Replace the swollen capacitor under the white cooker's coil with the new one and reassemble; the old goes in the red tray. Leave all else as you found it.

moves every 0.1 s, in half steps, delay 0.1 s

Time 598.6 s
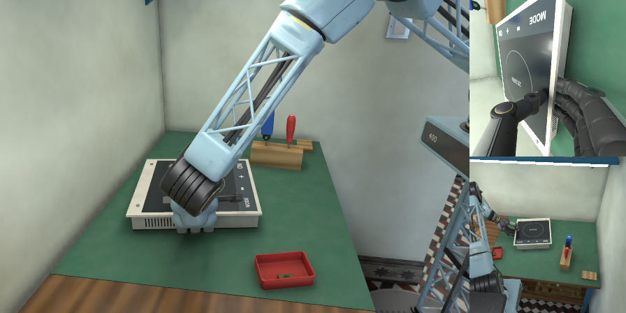C525 R479620422495570571505571430004t500487673i530515679m500515678r470515678e554483392

R492496536
R491496541497502500500
R491496543t500517493i500483493m500484493r500485494
R489496548497504500500
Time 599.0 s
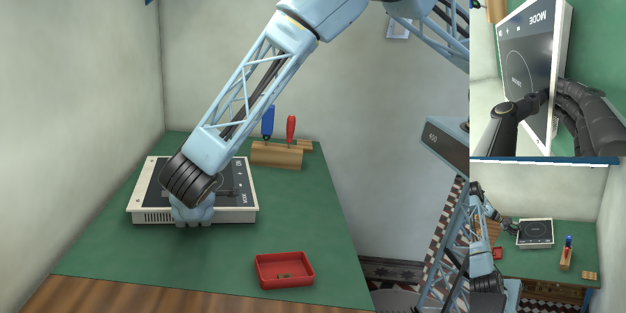C525 R477620429495570571504571430004t500487673i530515679m500515678r470516678e553483395

R490496549
R490498549
R491498546499502499500
R490498549499504499500
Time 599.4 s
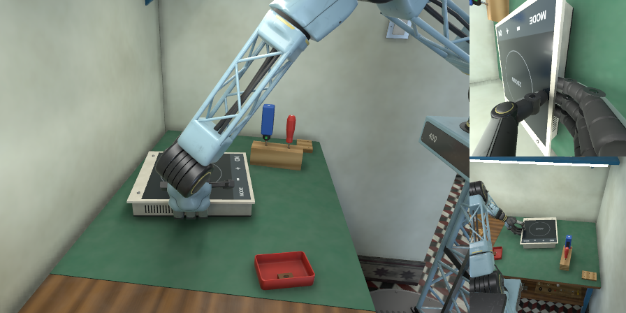C525 R475620439497570571503572430004t500488674i530515679m500515678r470516678e551483400

R489498550499504501500
R492498551499504501500
R493498549
R492498551497504500500
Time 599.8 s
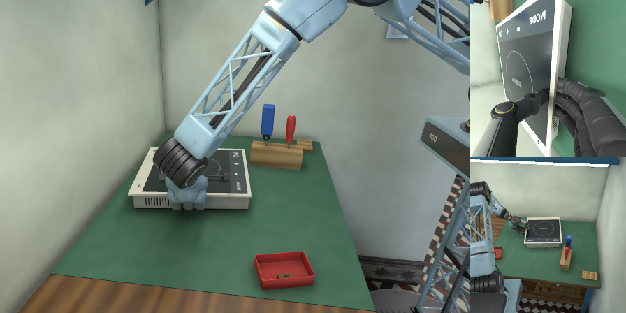C525 R473620447498570572501572430004t500488673i530515679m500515678r470516678e550484404

R492498551
R490498549497502500500
R492498545497502500500t500515493i500482492m500483493r500484493e491502535
R494500541497504500500e493502534
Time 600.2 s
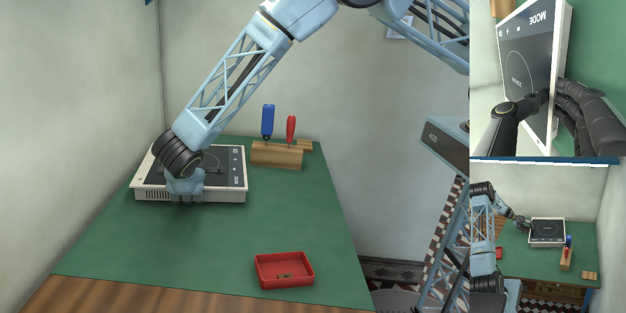C525 R471620455500570572500572430004t500488674i530515679m500515678r470516678e548485409

R497500535
R497500530
R497498524
R499500520
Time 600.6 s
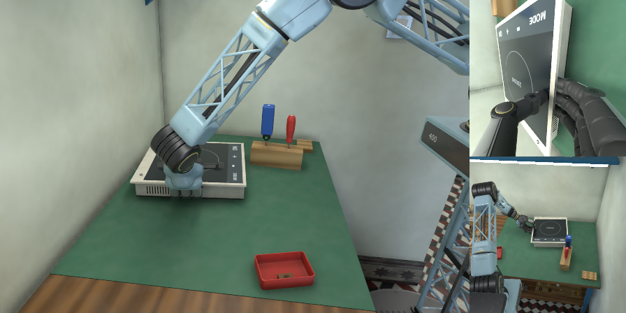C525 R470620460500570571499571430004t500488673i530515679m500515678r470516678e547486412

R499500514
hold
hold
hold
hold
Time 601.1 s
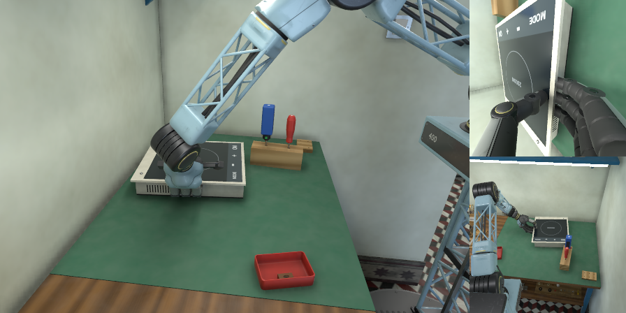C525 R470620461500570572499572430004t500487673i530514679m500515678r470516678e547486413

hold
hold
R501498510497502500500
R499498514
R496500522t500515494
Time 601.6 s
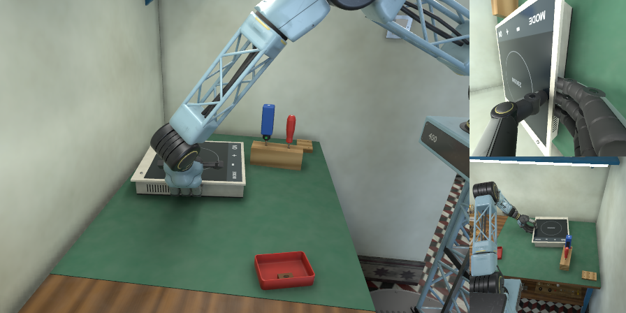C525 R470620462501570571499571430004t500487673i530514679m500515678r470516678e547486413

R496500531499502499500
R494500541499504499500
R493500546
R493500549497504500500
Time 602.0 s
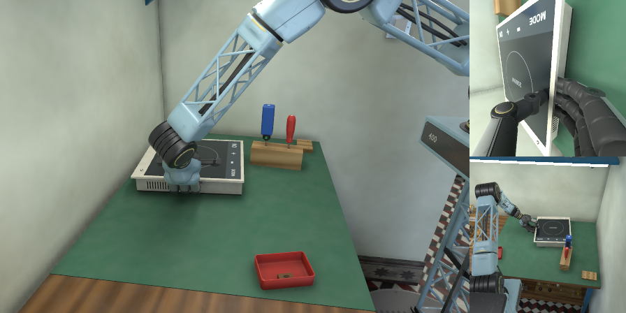C525 R468620469502570572498572430004t500487673i530514679m500515678r470515678e546487416

R490500552
R492500553497504500500
R493500552
R493500555497504500500t500514495i500481491m500483492r500484493
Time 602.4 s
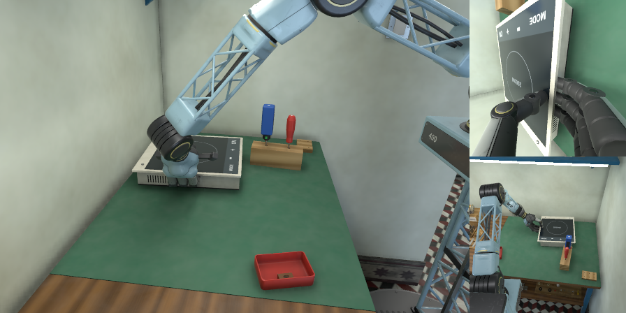C525 R466620477504570572496572430004t500487673i530514679m500515678r470515678e545489421

R493500555
R493500555497504500500
R494500554
R494500554497504500500
